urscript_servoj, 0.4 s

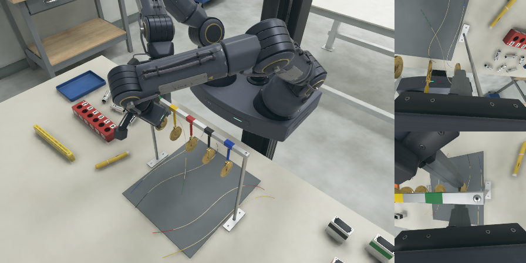R joints 19 32 59 110 -51 49 -117, 443 -18 1091, 28 33 -90, 5 -94 -33, 0. L joints -14 54 17 56 -8 95 -138, 496 -12 1089, -41 -22 -89, 21 -97 15, 0. Torso joints 576. Base. Camera 845 476 1654, -51 -47 -72, -68 73 0
servoj([0.3247, 0.5534, 1.0320, 1.9197, -0.8828, 0.8477, -2.0338]) # right
rq_move(255) # right
servoj([-0.2439, 0.9486, 0.2982, 0.9858, -0.1418, 1.6557, -2.4013]) # left
rq_move(255) # left
set_torso([0.576])
set_base([0.000, 0.000, 0.0000])

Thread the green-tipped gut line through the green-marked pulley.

servoj([0.3254, 0.5530, 1.0328, 1.9195, -0.8818, 0.8484, -2.0343]) # right
rq_move(209) # right
rq_move(254) # left
set_base([0.000, 0.000, -0.0002])
